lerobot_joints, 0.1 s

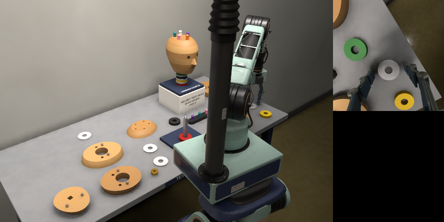R joints 53 63 5 65 -5 52 -38, 429 -491 22, 0 0 -100, -17 -98 0, 82. Torso joints 341. Base. Camera -663 608 851, 76 -42 -50, -49 -87 -1
{"j1.pos": 53.4, "j2.pos": 63.1, "j3.pos": 4.5, "j4.pos": 64.8, "j5.pos": -4.8, "j6.pos": 52.4, "j7.pos": -38.4, "grip.pos": 59, "t1.pos": 341.4, "forward.pos": 0.0, "left.pos": 0.0, "turn_left.pos": 0.0}

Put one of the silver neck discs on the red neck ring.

{"j1.pos": 53.3, "j2.pos": 62.8, "j3.pos": 4.4, "j4.pos": 65.5, "j5.pos": -4.9, "j6.pos": 51.7, "j7.pos": -38.3, "grip.pos": 35, "t1.pos": 341.3, "forward.pos": 0.1, "left.pos": 0.0, "turn_left.pos": 0.0}
